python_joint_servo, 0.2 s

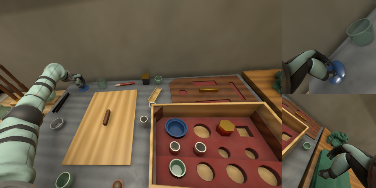R joints 43 103 -13 119 103 -76 64, 520 -361 173, 0 -1 -100, 100 0 0, 46, tips 13 10 104, 18 69 105, 3 69 105. L joints 50 73 -11 39 93 -66 4, 588 687 24, 0 -1 -100, -94 -33 0, 14, tips 13 -26 104, 18 -52 105, 3 -53 105. Torso joints 120. Base. Head 25 28. Camera 235 40 464, 62 38 -69, 41 -90 -13
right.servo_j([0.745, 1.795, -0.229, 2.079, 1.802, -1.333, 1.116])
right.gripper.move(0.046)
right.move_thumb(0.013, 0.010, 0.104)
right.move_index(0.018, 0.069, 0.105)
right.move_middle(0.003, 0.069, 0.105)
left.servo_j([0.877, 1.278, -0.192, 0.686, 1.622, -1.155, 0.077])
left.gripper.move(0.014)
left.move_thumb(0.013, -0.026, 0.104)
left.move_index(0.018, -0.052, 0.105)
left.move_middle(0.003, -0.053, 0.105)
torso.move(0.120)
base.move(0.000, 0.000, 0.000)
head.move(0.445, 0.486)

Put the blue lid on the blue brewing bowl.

right.servo_j([0.743, 1.797, -0.228, 2.079, 1.802, -1.331, 1.115])
left.servo_j([0.871, 1.288, -0.187, 0.703, 1.632, -1.169, 0.093])
left.gripper.move(0.000)
left.move_thumb(0.014, -0.034, 0.102)
left.move_index(0.017, -0.047, 0.103)
left.move_middle(0.003, -0.050, 0.104)
